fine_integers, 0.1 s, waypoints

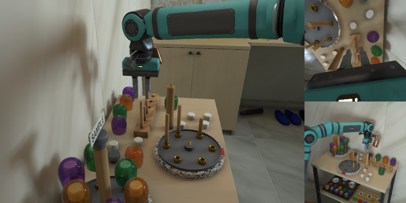R 688 -374 939, 0 0 -100, 100 -6 0, 25. Camera 621 371 1316, 4 -88 -47, -100 -4 0
68757,-37383,93914,-22881,-21512,-22,2546

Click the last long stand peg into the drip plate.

68886,-37568,93515,-22925,-21541,35,2546
